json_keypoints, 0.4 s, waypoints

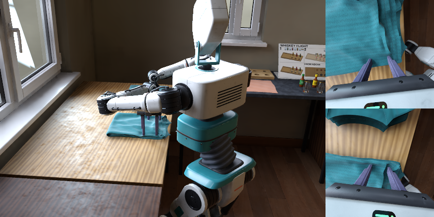R 528 -97 802, -2 -2 -100, -74 -67 3, 57. L 389 53 802, -1 -2 -100, -73 -68 3, 58. Base. Camera -858 1111 1651, 68 -62 -39, -67 -74 2
{"right": {"points": [530.4, -95.3, 921.9, 556.4, -71.1, 800.9, 499.3, -123.3, 803.0]}, "left": {"points": [390.7, 55.4, 921.7, 360.3, 26.2, 802.8, 417.6, 79.3, 800.8]}, "base": [0.0, 0.0, 0.000]}

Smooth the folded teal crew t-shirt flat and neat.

{"right": {"points": [526.7, -99.2, 919.0, 556.2, -72.4, 797.8, 491.9, -131.1, 800.4]}, "left": {"points": [387.9, 52.2, 918.8, 353.5, 19.8, 800.2, 417.4, 78.5, 797.5]}, "base": [0.5, 0.0, 0.000]}
